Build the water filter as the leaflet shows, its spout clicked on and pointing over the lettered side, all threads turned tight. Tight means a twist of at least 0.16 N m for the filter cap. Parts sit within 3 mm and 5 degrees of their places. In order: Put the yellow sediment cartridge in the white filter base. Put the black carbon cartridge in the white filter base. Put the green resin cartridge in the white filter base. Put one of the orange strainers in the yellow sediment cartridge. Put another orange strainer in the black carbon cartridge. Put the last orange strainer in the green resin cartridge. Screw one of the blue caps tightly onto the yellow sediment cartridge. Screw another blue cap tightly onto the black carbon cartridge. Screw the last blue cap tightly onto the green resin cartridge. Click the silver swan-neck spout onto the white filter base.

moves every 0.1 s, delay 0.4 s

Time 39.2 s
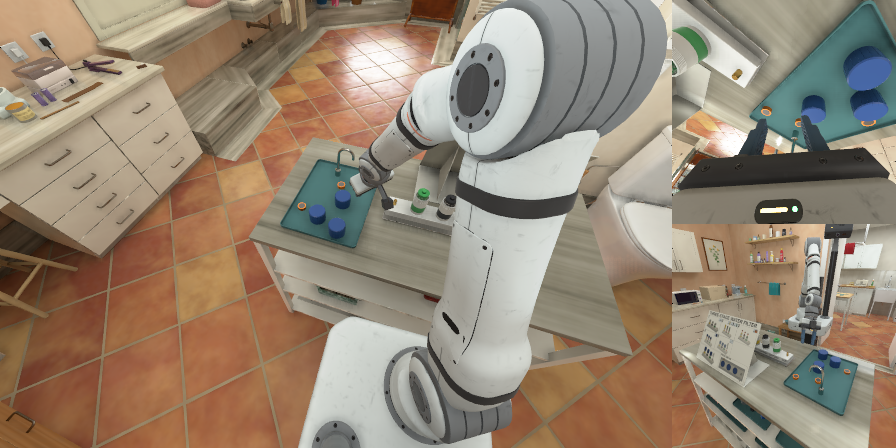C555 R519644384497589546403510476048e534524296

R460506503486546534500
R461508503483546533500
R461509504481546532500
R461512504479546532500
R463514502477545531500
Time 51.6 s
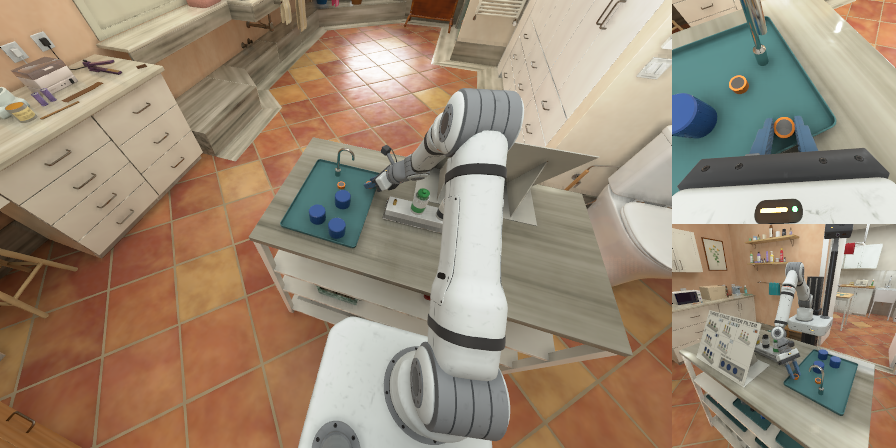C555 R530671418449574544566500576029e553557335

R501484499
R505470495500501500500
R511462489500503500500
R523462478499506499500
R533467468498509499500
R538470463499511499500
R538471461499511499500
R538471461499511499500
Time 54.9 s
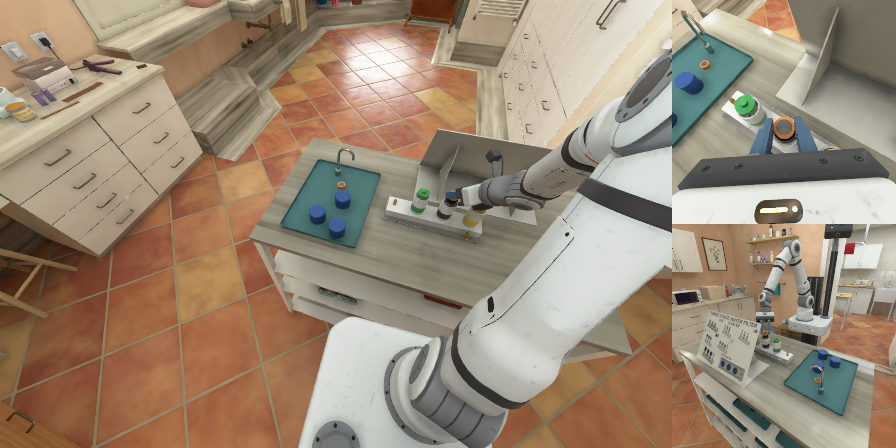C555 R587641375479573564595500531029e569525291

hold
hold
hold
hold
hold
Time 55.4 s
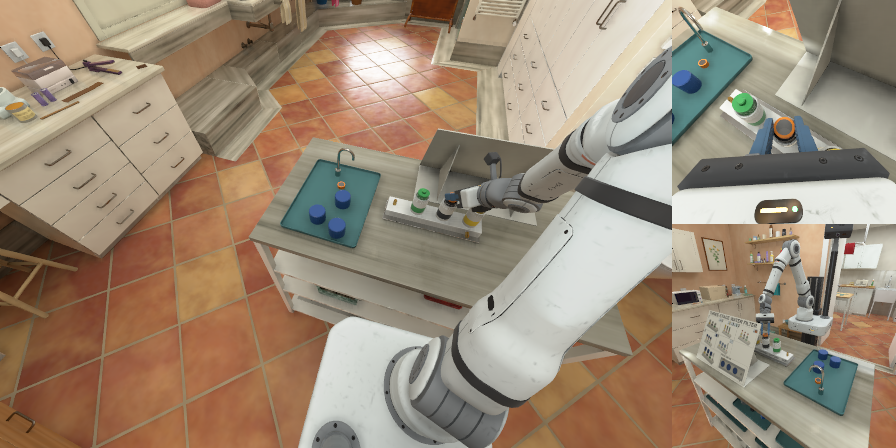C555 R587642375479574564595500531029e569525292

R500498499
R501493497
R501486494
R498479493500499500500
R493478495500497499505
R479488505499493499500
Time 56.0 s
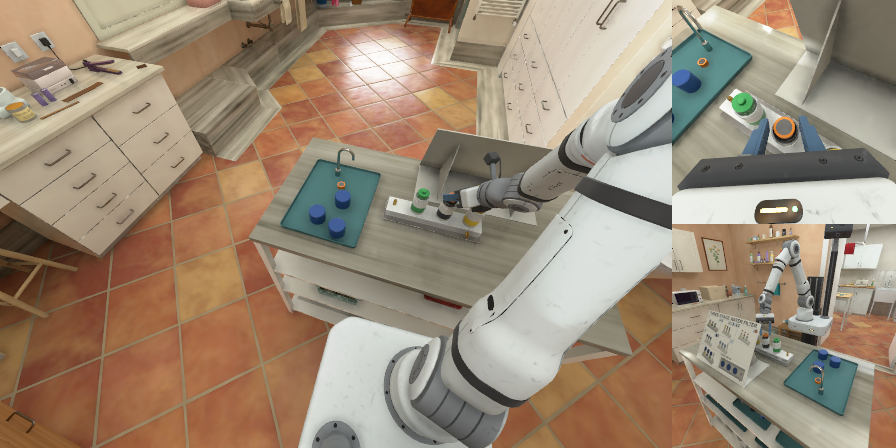C555 R587641375479574564595500531042e569524290

R465501517498490499500
R454509526497488499500
R449512529498486499500
R446512529498485499500
R445513529499484500500
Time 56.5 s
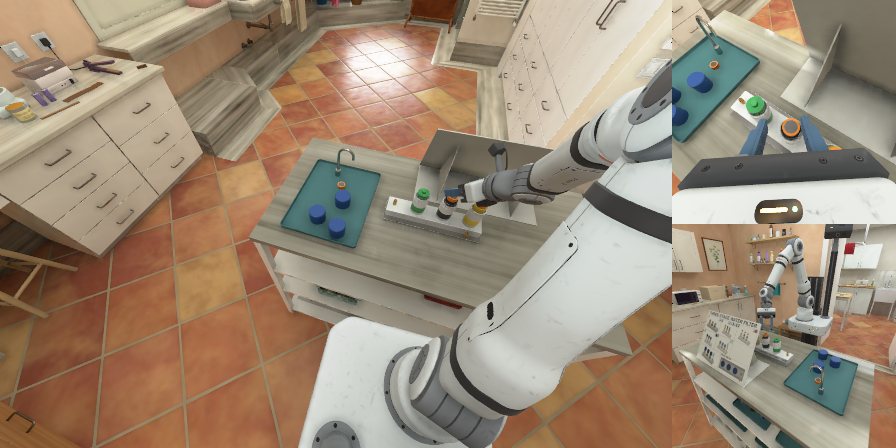C555 R581634375475575562593500537047e563522288

R445512530500484500500
R446512530500485501500
R446512530500485501500
R445513529501484501500
R446516529501484502500
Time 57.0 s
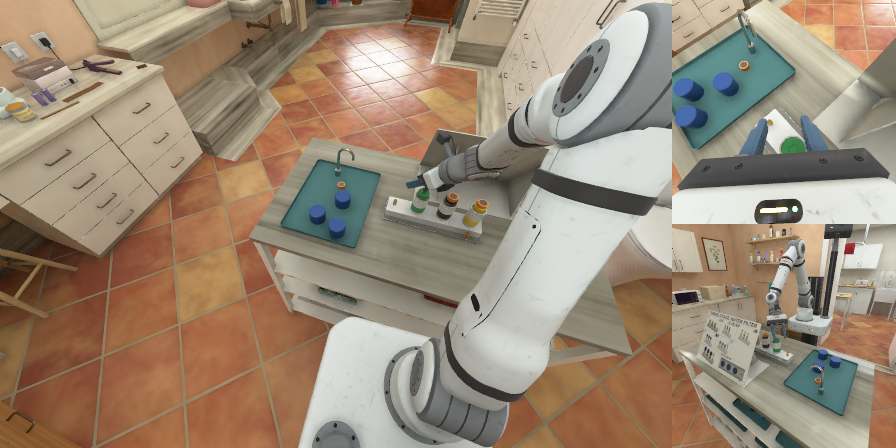C555 R554640390462577551580500560047e557528302

R448519528502485503500
R453523525502486503500
R459525521502487503500
R472521515502490502500
R483514509502494502500
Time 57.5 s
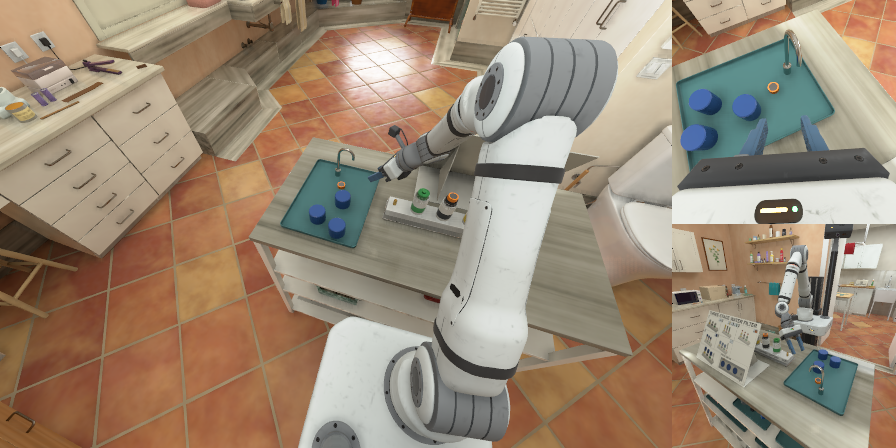C555 R526647406448577538560501580047e549540320

R493506503
hold
hold
hold
hold
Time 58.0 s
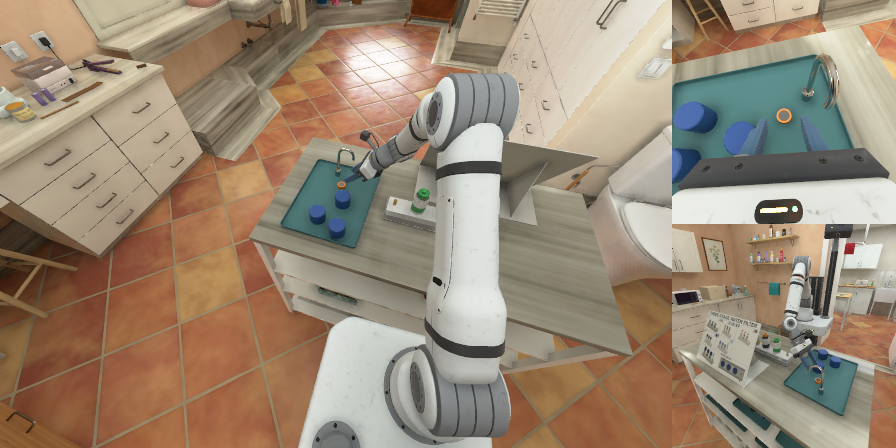C555 R510657414439574530545500589047e544550330

R495506503
R490514505
R485523507
R483527508
R487525506
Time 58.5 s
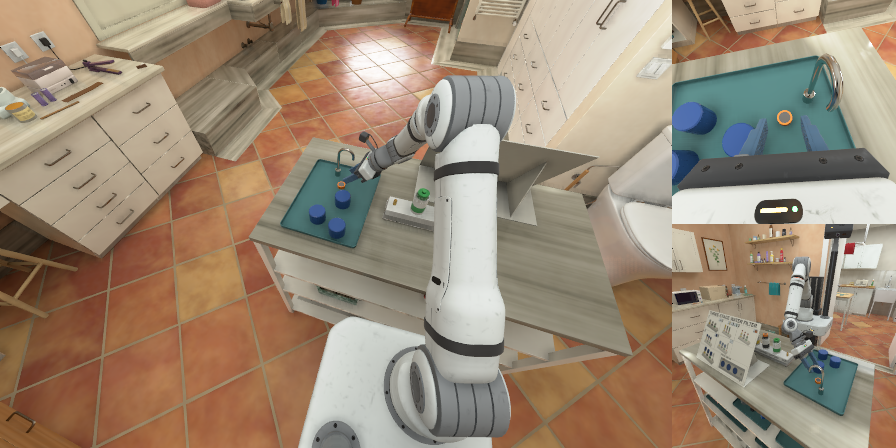C555 R509658415439573531545500589047e544551331

R494519503
R499509501
hold
hold
R500500499500500500478
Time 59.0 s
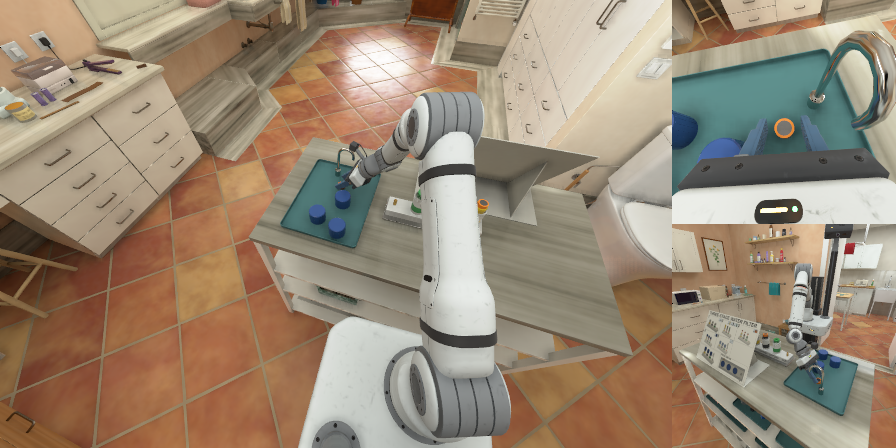C555 R503670418439573530545500589047e540560337

hold
R500501500
hold
hold
hold
R500501500500500500495
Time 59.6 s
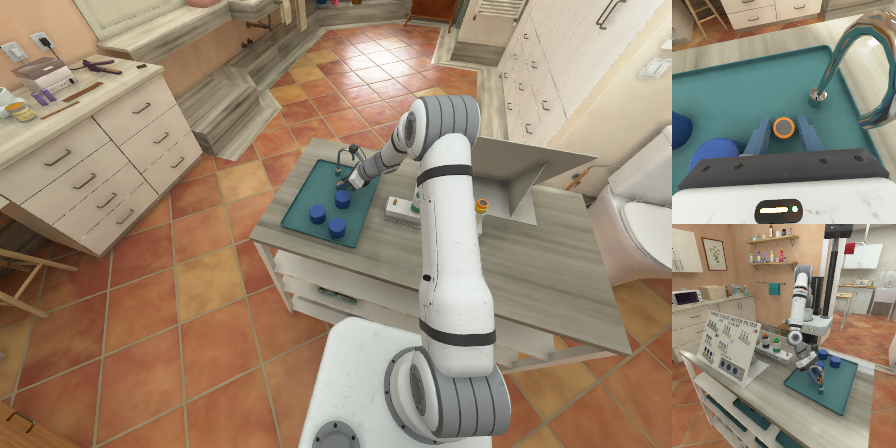C555 R503671418439573531545500589030e540561337

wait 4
R500492499
R502482498
R513472491499503499500
R526468481499507499500
R538467472499511499500
R545468467499513498500
R549469465498514498500
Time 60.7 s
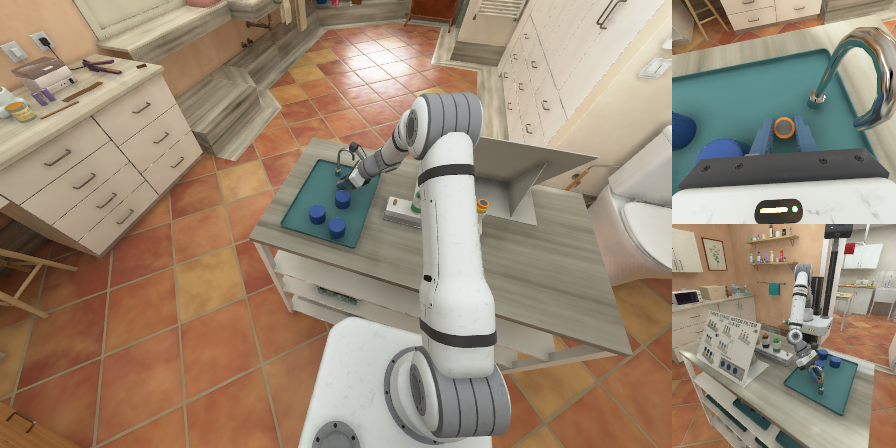C555 R503666417439573531545500589029e541555334

R549469464499514499500
R549470464499514499500
R549470464499514499500
R550471464500514500500
R551473463501514500500
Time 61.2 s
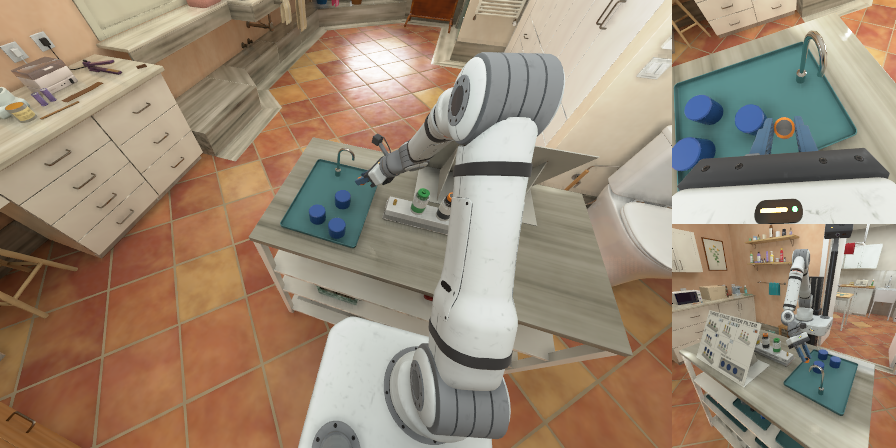C555 R525650401449575542564500577029e550535314

R550481463501515501500
R547490466501515501500
R536499475501511501500
R523504485501507500500
R510505493500504500500
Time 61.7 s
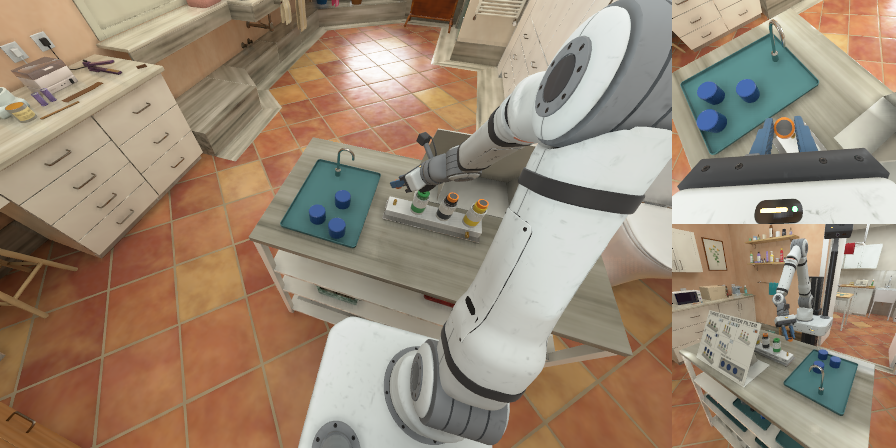C555 R551635382461575554581500559029e556522290

hold
hold
R500500500
R501500501
R502500506
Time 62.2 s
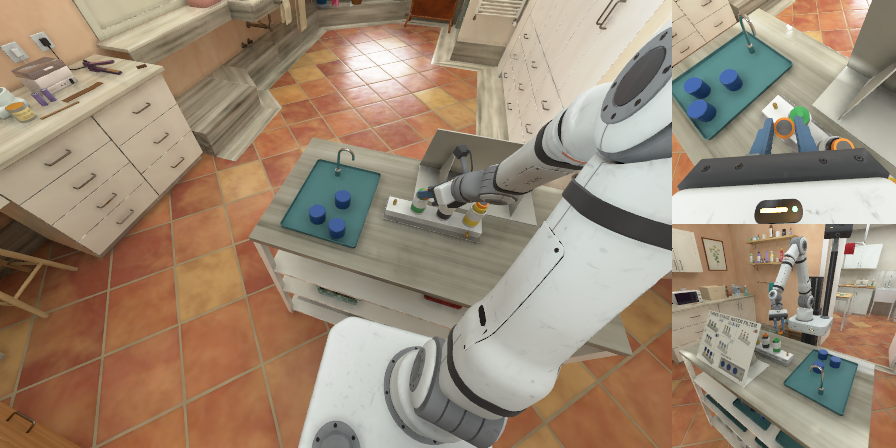C555 R564635372469573560589500546029e558520285

R503501513
R505502520
R507504523
R505508518
R503511509
R501511503
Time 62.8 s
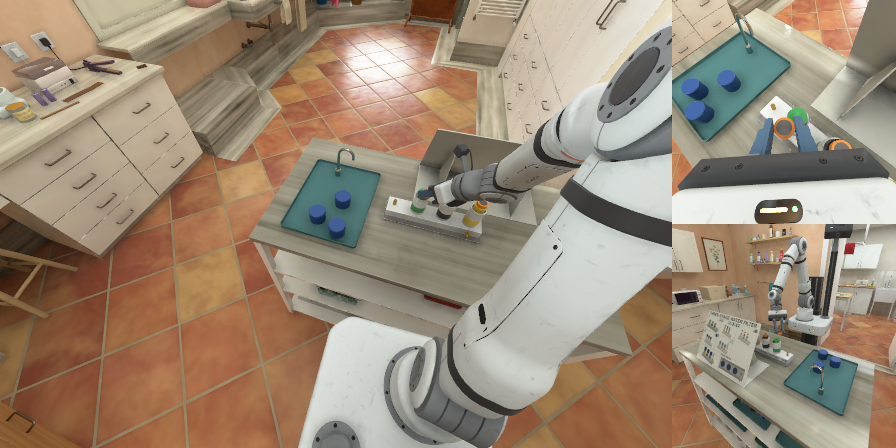C555 R565636376469573560589500546029e560521289

R500510500
R500507500
hold
hold
hold
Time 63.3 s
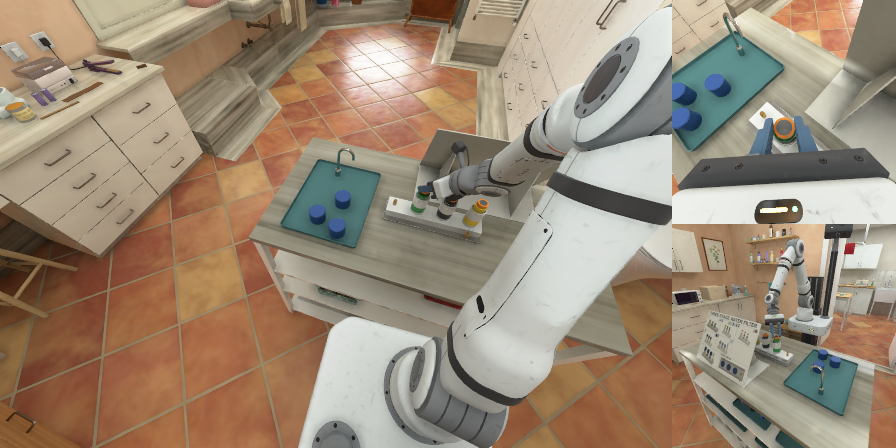C555 R567640382469573560589500546029e562525295

R500501499500500500513
hold
hold
R500500500
hold
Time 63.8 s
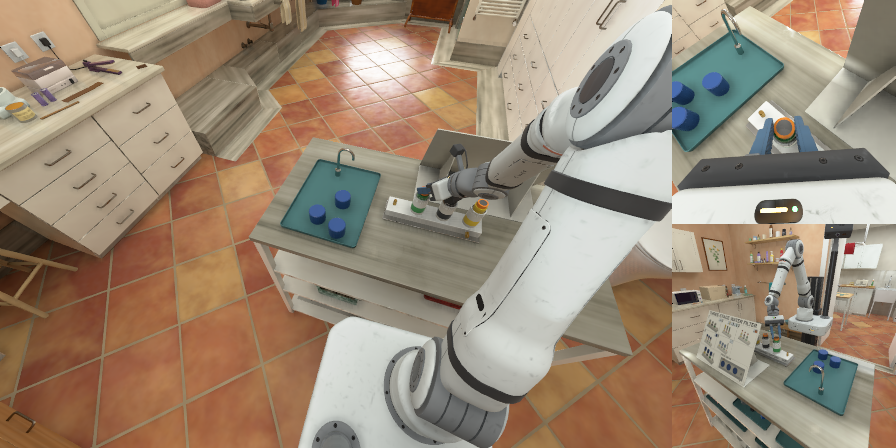C555 R567641382469573561589500546029e563525296

hold
R501495499
R502488496
R498486493501494495532
R490489493503486487500
R478496496505475478500
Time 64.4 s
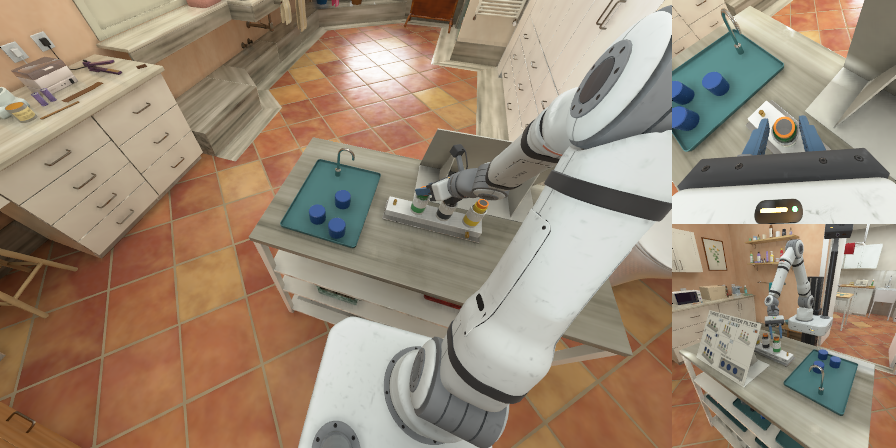C555 R567641382469573560589500546042e562525295

R467504498506464470500
R460509499507456466500
R458510500507452466500
R458509500506451467500
R458509500505450469500
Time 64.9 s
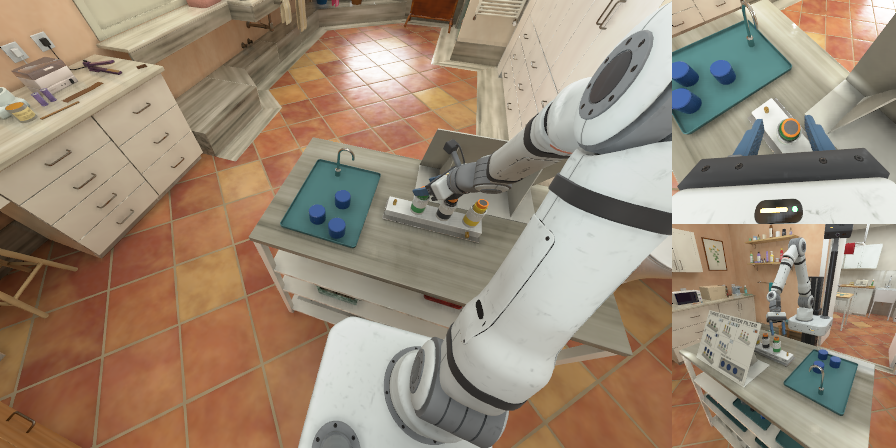C555 R561637379471577556572479566067e556522290

R457510500504449471500
R458510500503448473500
R459510499502447474500
R459509499501446476500
R458509499500445478500
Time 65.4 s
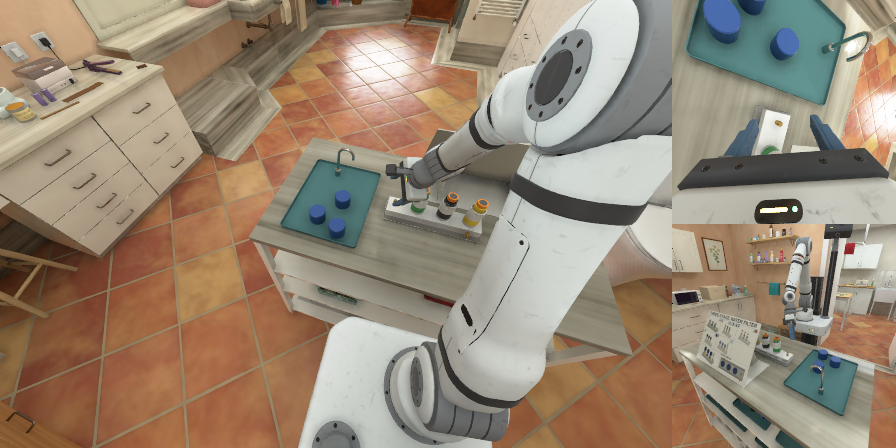C555 R539642379478588542475453585074e546522294

R459509499499444480500
R459509499498444482500
R459509499497444484500
R458509499496443486500
R458509500495442488500
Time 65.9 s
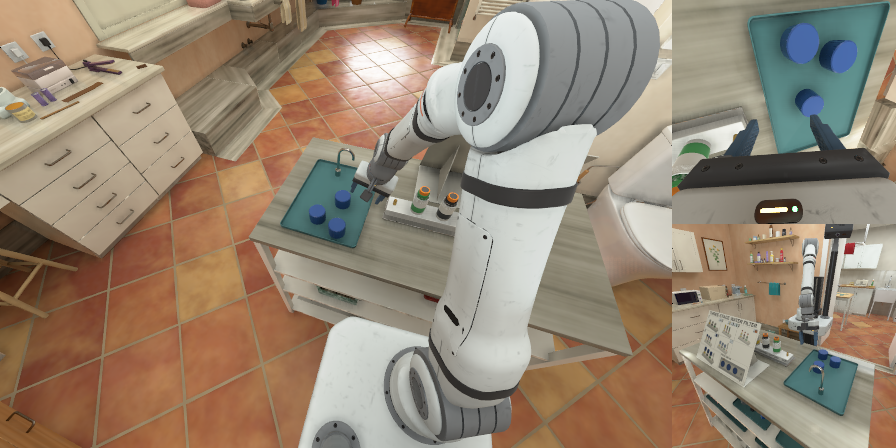C555 R517647379486596526403482516074e534526301

R460508500495444490500
R462508499494447492500
R469507499494456494500
R478505499495469497500
R488502500498482499500
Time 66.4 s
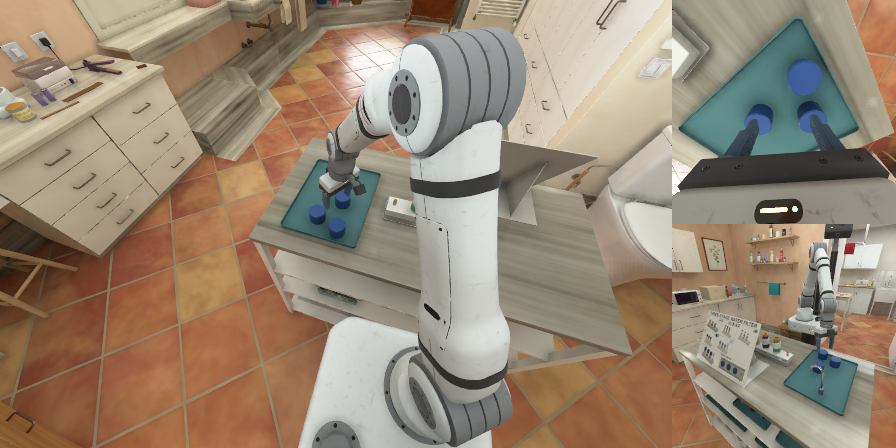C555 R495652379495599509436504423074e521534310

hold
R499500499
hold
hold
R500507500
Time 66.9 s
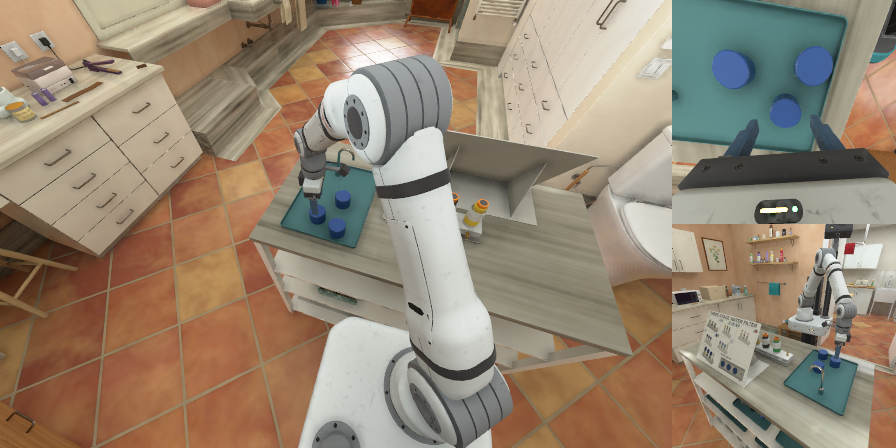C555 R483654379500600500491500400074e514539313

R500515499499500500500
R500524499
R500528499
R500525499
R500518499500500500477
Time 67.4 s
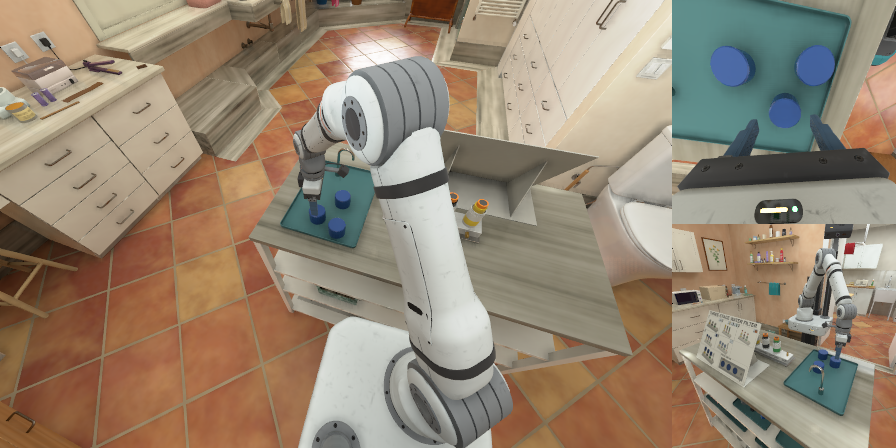C555 R483657379500600500491500400074e513541315

R500510499
R500504499
hold
hold
hold
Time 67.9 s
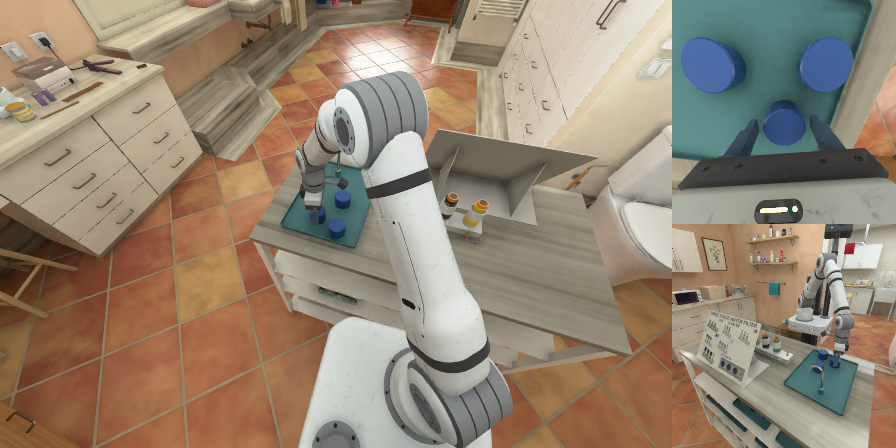C555 R483668379500600499491499400074e511546319

hold
R500500500500500500495
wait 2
R500491500500498500500
R501480500500495500500
R507465499500492500500
R517457498500489501500
R536461496500487501500
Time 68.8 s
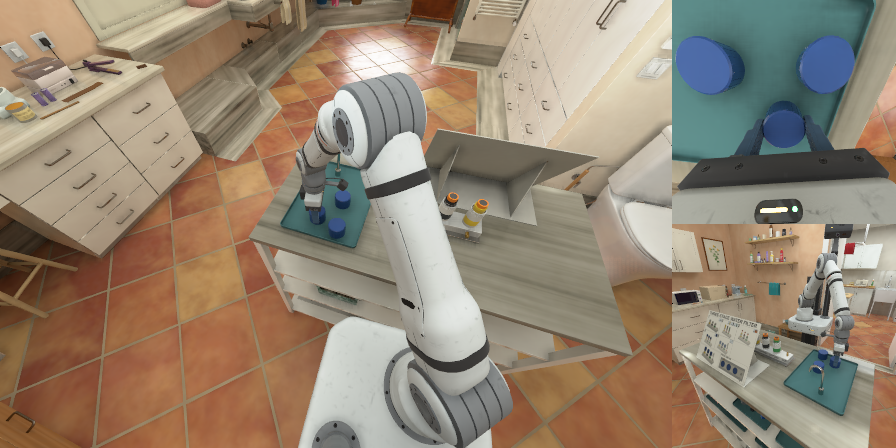C555 R483668378500600500491500400055e511545319

R553472494500486500500
R562479492500486500500
R565481492500486499500
R565482491500486499500
R565482492500486499500
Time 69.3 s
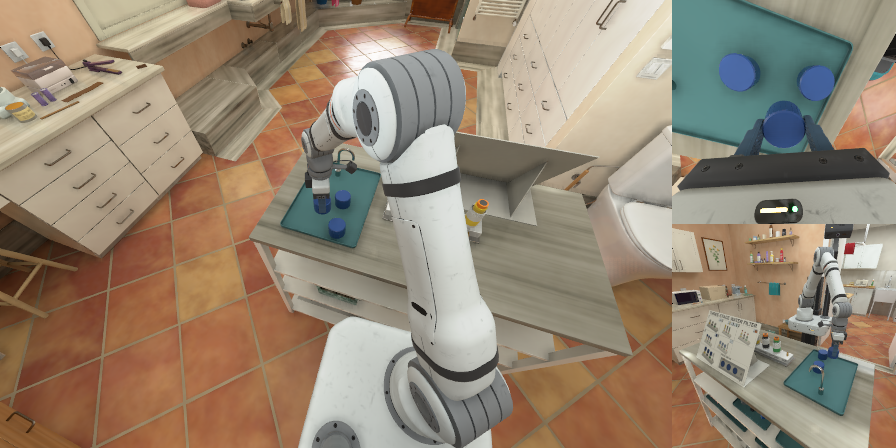C555 R493651377499600500509500400055e522534310

R565482492500487500500
R566482492499487500500
R566482491499486499500
R566483492500486499500
R565483491500486500500
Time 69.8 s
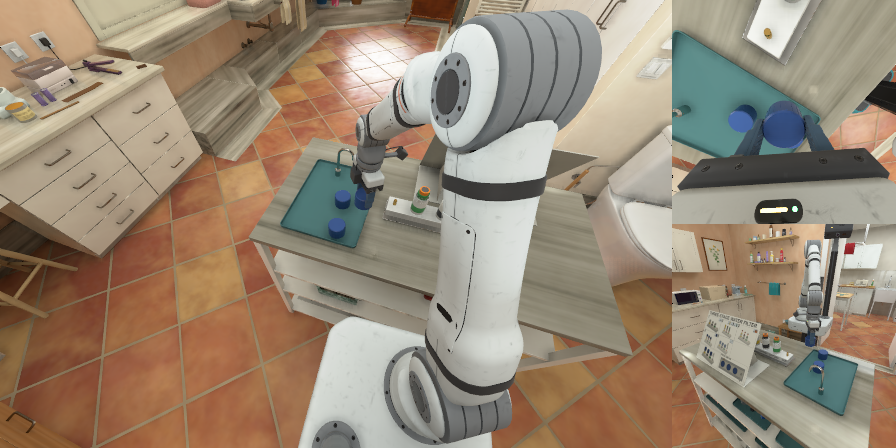C555 R527641373500600501534501406055e538525300

R566483491500486500500
R566485492500486499500
R566489492500485499500
R565496492500485499500
R560503493500485500500
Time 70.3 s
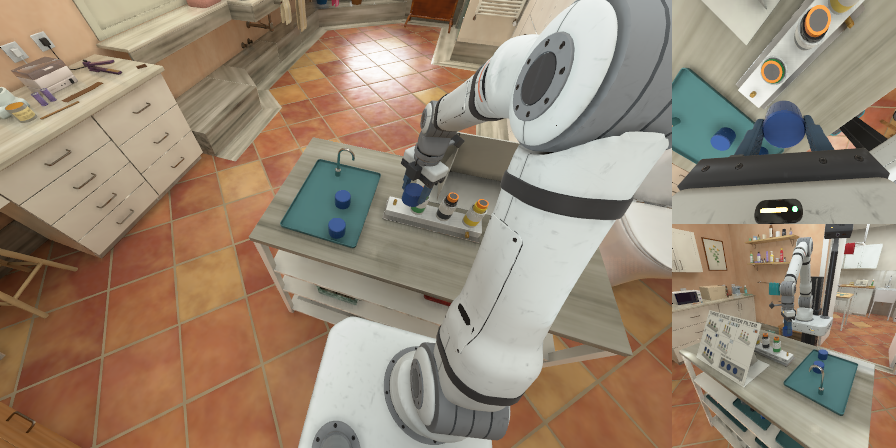C555 R561632368499600500557501418055e551522292

R545507495500488500500
R528506497500492499500
R512504498500496499500
R504501499
hold
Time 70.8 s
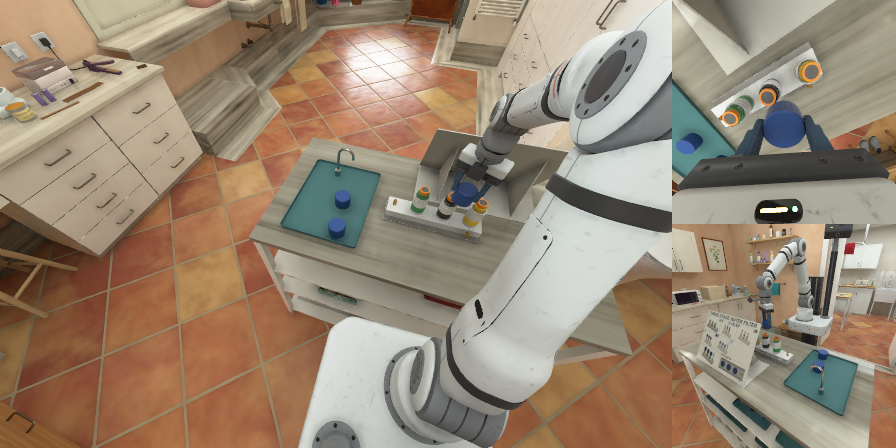C555 R593630363499600500576501435055e562523292

hold
R507501504500501500500
R516504507500503500500
R523510510500504500500
R524515510500504500500
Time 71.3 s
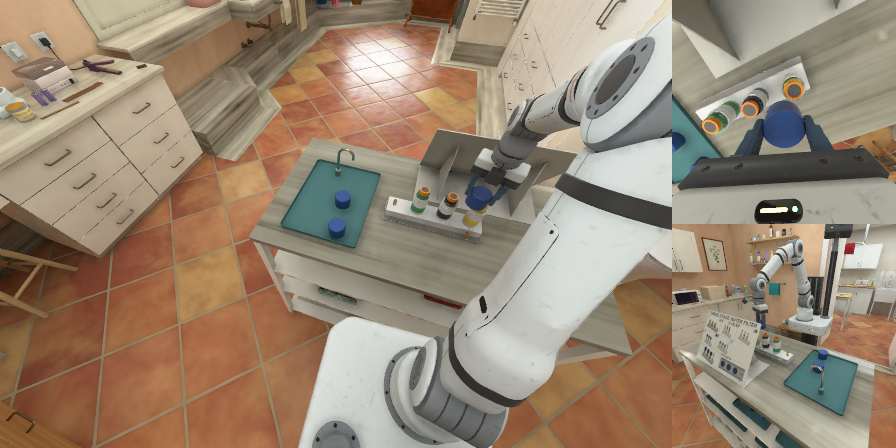C555 R598631363500600500580500439055e563524293

R516521507
R506525503500501499500
R500522500
R499515499
R500507499
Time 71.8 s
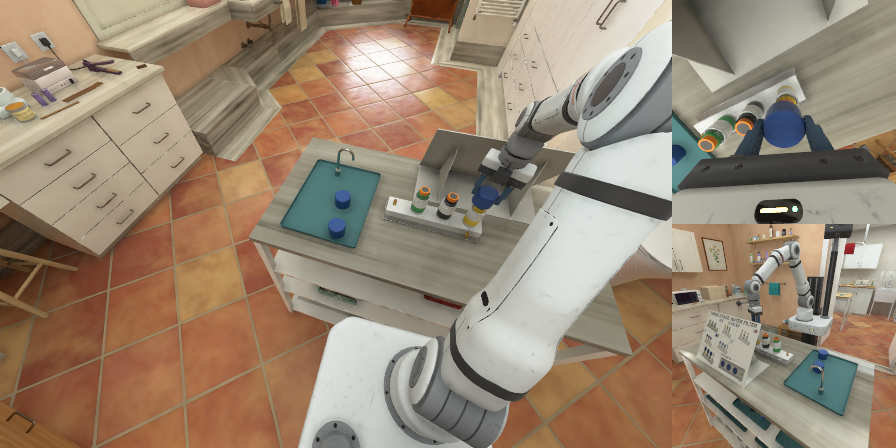C555 R607635367499600500576500435055e570529299

R500503500
hold
hold
R500501501500515500500
R500501501500531500500
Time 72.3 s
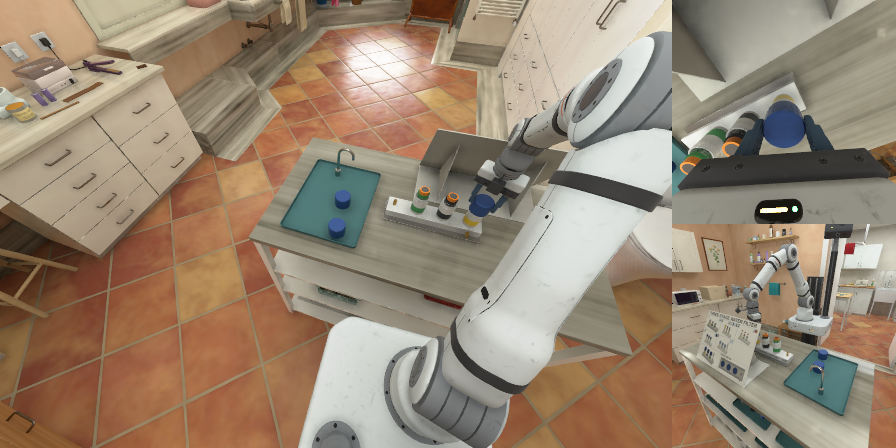C555 R608644367500600500576500435055e571531303

R500501501500547500500
R500501501500556499500
R500501501500561499500
R500501501500562499500
R500501501500562499500
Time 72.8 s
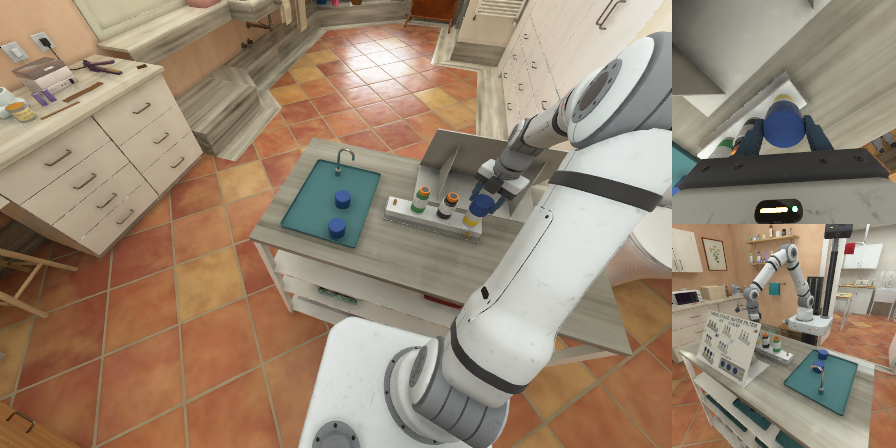C555 R608644367500600500545500411055e571531302

R500501501500562499500
R500501501500562500500
R500501501500562500500
R500501501500563499500
R500501501500563499500
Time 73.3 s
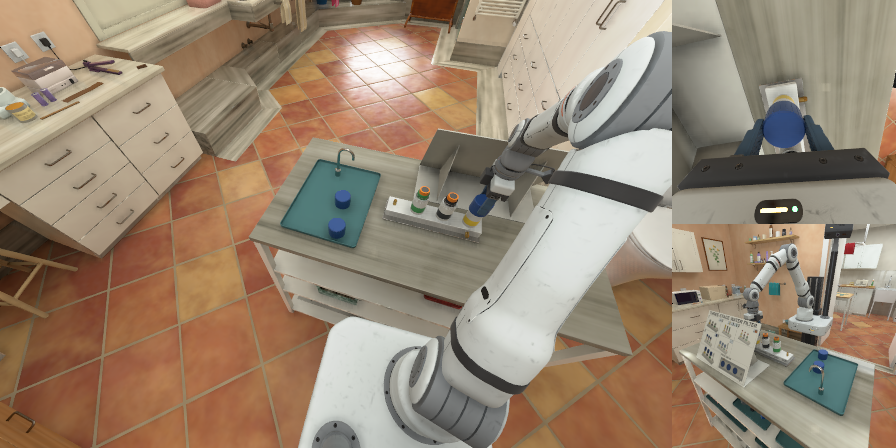C555 R608644367500600500441500419055e571531302

R500501501500562499500
R500501501500562499500
R500501501500562499500
R500501501500562499500
R500501501499562499500
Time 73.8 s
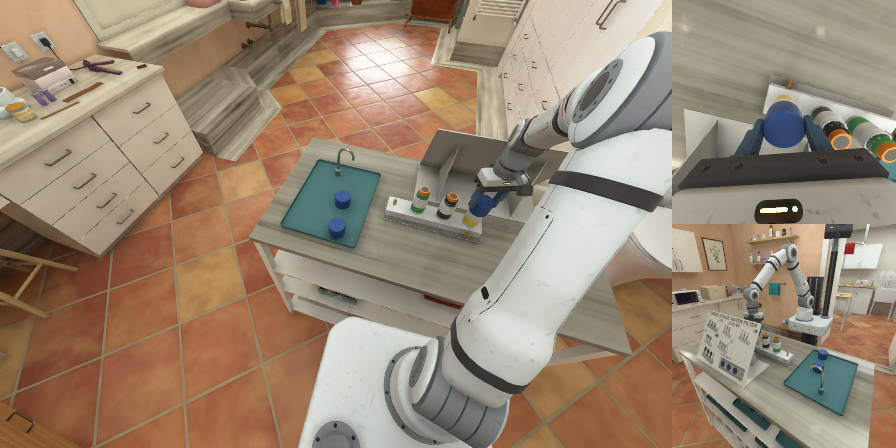C555 R608644367500600500402500518055e571531302

R500501501499562499500
R500500501500562499500
R500500501500563499500
R500500501500563499500
R500500501500562500500
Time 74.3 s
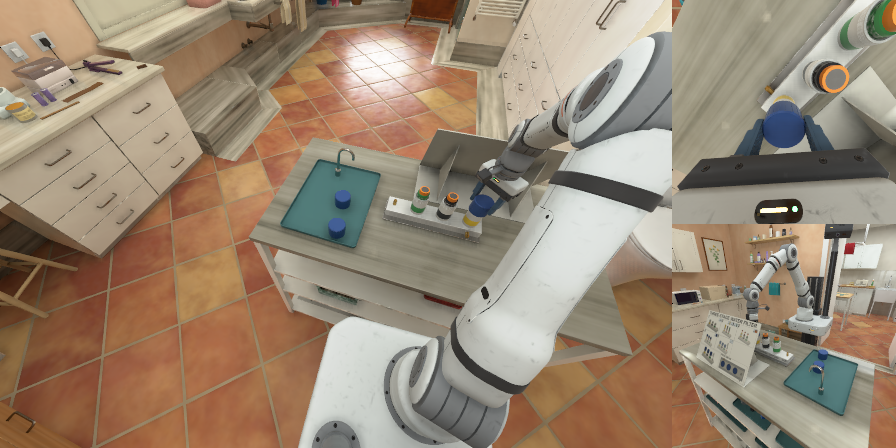C555 R608644367500600500472500596055e571531303

R500500501500562500500
R500500501499562500500
R500500501499562500500
R500500501499561499500
R500500501500553499500
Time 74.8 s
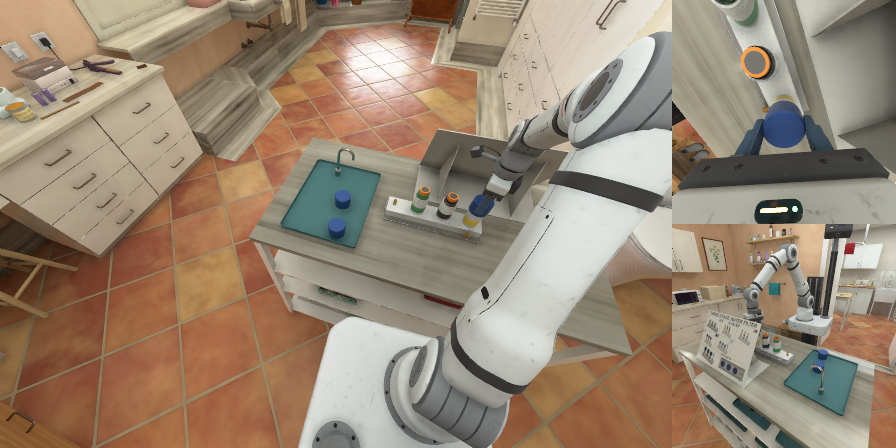C555 R608644367500600500574500567055e571531302

R501500501500541499500
R501500501500523500500
R501500501500509500500
hold
hold
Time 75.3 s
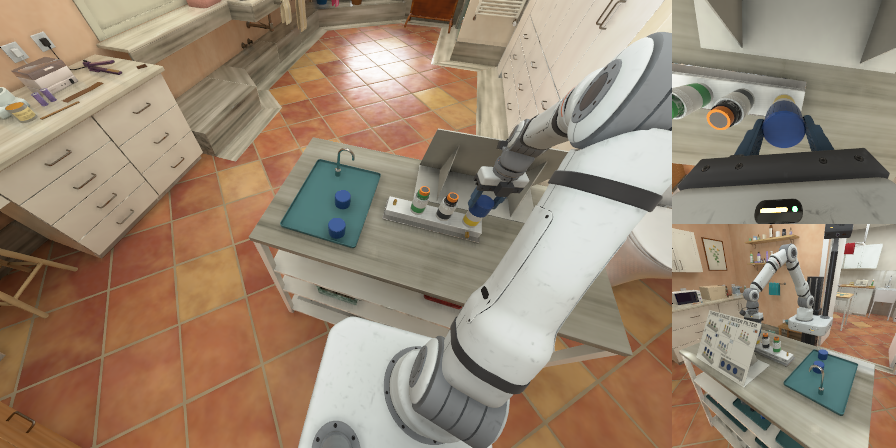C555 R608644367500600500597500476055e571531303

R501500501500500499510
R501500501500500499509
hold
hold
R499500500500498500500
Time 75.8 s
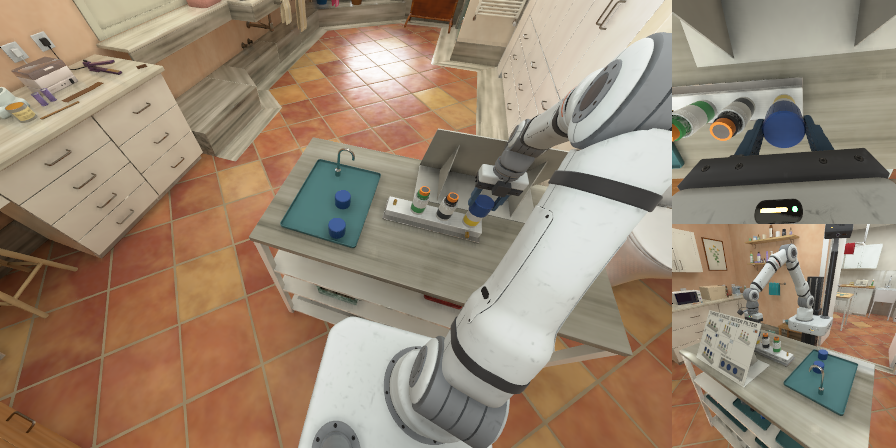C555 R608644367500600500595500469058e572531303

R499500500500485501500
R500500500500470501500
R501499500500455500500
R500500500500444500500
R499500500500439501500
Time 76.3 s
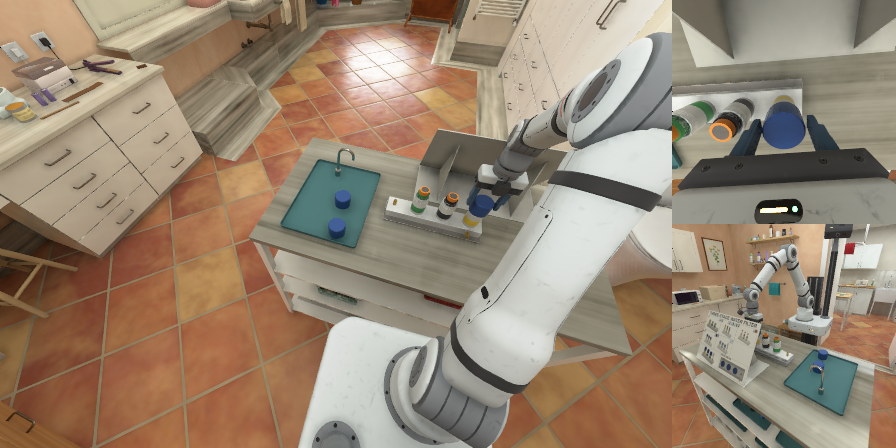C555 R608644367500600500597500477064e571532303

R500500499500439501500
R501499500500439501500
R500499500500439501500
R499500500500438501500
R500500500501438501500
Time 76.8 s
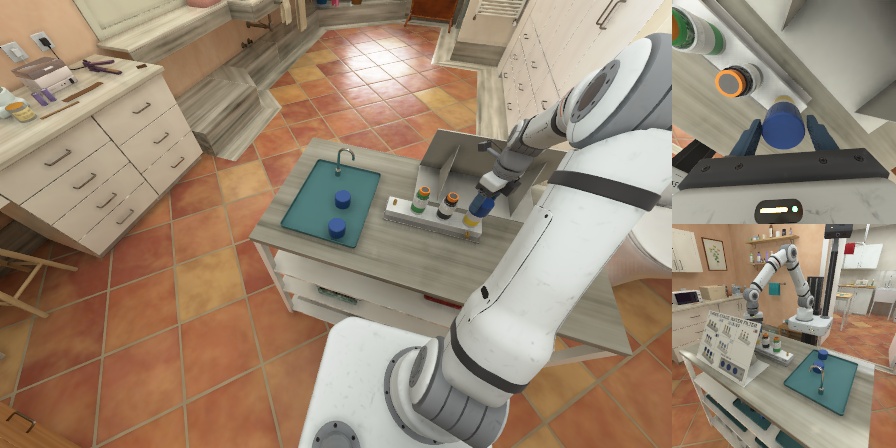C555 R608644367500600500574500568064e571532303

R500500500501439500500
R500500500500439500500
R499500500500438500500
R500500500500438501500
R500500499500439501500
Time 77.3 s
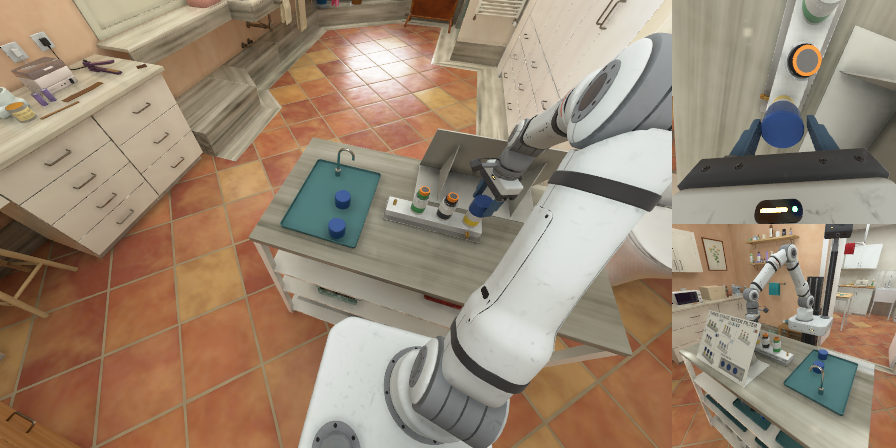C555 R608644367500600500472500596064e571531303

R500500499500439501500
R500500500500438500500
R500499500500438500500
R500499500500439500500
R500500500500439501500
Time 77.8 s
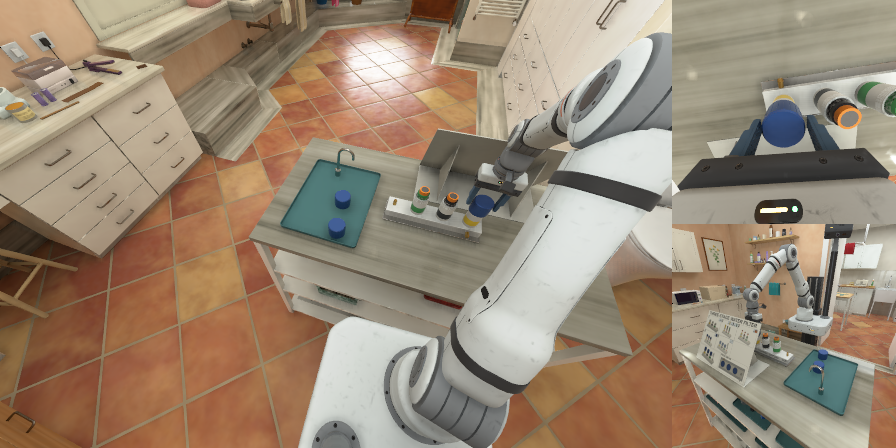C555 R607644367500600500401500517064e571532303

R500500500500438501500
R500500500500438501500
R500499500501439500500
R500500500501439500500
R500500499500438500500
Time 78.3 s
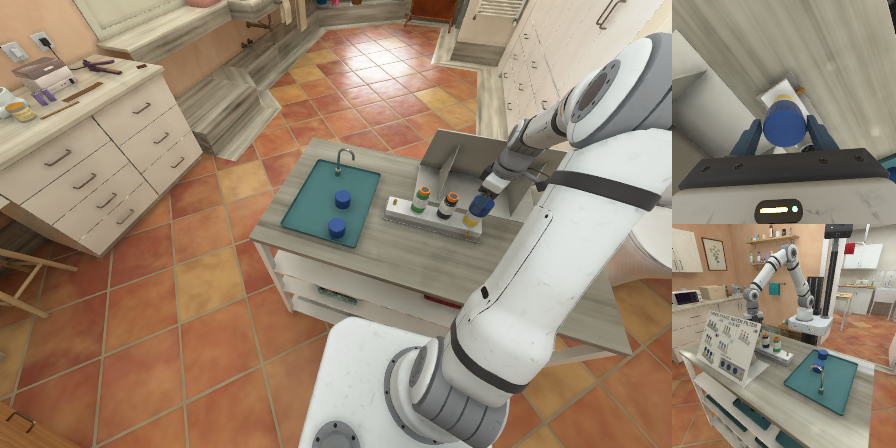C555 R608644367500600500442499419064e571532303

R500500500500440501500
R500500500500449501500
R500500500500460500487
R500500500500477500500
hold
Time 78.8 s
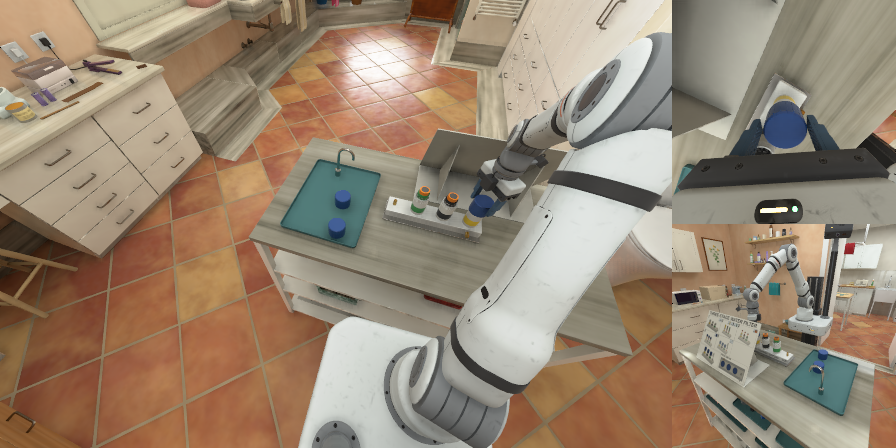C555 R608644367500600500547500412064e571532303

R500500499500499500500
hold
R500499500
hold
hold
